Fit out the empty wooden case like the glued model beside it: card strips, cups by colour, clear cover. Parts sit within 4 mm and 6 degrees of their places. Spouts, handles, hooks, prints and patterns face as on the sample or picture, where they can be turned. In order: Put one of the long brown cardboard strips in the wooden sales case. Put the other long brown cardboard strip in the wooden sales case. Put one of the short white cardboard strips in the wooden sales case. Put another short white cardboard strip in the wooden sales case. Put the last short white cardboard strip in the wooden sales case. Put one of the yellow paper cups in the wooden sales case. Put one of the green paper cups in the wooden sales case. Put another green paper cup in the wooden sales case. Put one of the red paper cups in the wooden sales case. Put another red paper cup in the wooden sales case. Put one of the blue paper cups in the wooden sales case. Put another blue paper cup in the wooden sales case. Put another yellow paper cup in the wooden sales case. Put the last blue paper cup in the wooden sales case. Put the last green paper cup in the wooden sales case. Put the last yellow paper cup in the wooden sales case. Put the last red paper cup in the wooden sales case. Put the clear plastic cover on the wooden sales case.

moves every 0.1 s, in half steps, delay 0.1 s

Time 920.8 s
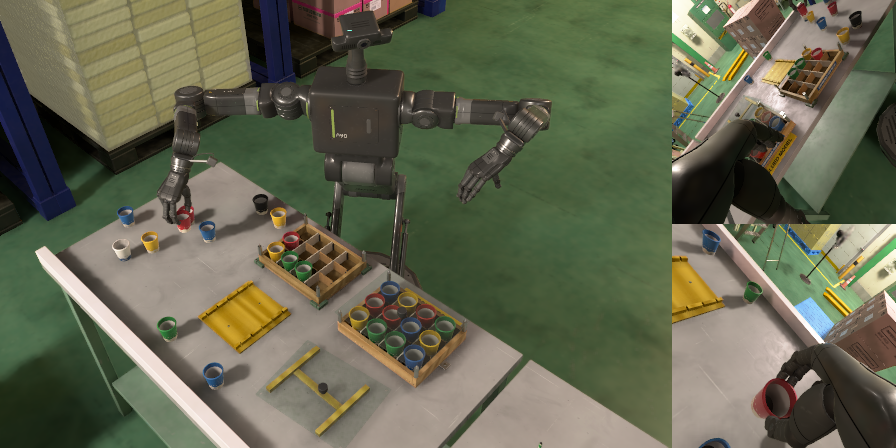C542 R375816617499600500456500410041t515519624i523574625m506574625r490541560l479541554e369778716 L589788604501600500594500534096t515512623i521394624m504394625r487393622l472396602e640772673

R625494481501478497500e500510452
R623496482501476497500e502510445
R623496482501476497500t499505500
R623498482500476500500
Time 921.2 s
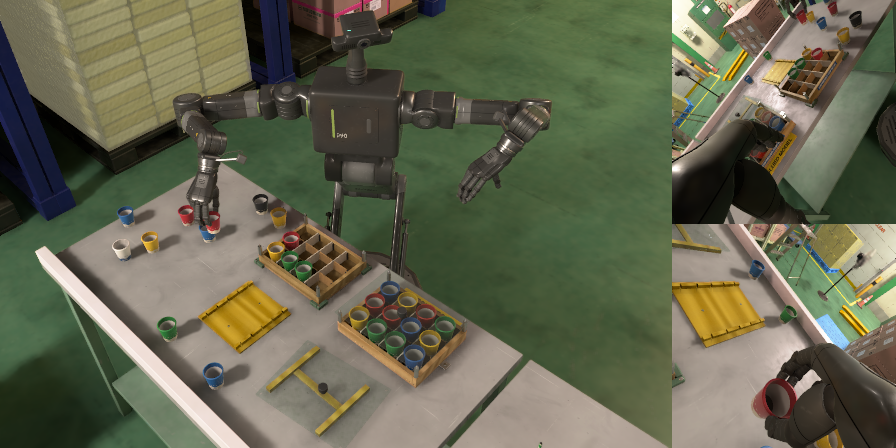C542 R398815614500600500470500405041t515519624i523574625m506574625r490541560l479541554e369780708 L590788604501600500594500534096t515512623i521394624m504394625r487393622l472396602e640771673

R622498483500478500500
R622500483500478500500
R622502483499476498500
R622504483499476498500
